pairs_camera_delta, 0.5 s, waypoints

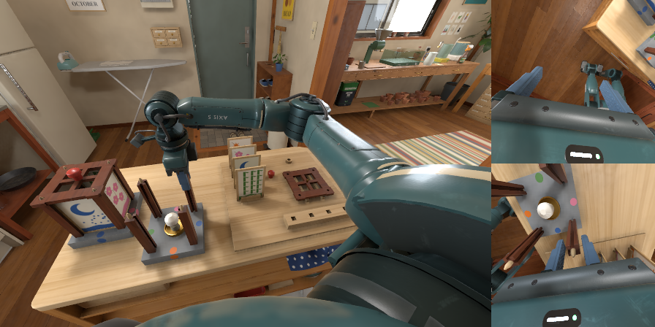R -166 48 510, 1 76 65, -20 -63 75, 32. L -500 169 88, 0 77 64, 82 -37 44, 110. Base. Head -35 40. Camera 528, 0 -77 -64

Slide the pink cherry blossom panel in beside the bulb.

R: position x=+22 y=-81 z=-33 | L: position x=+0 y=+0 z=+0 | base forward=+0 left=+0 turn_left=+0.0
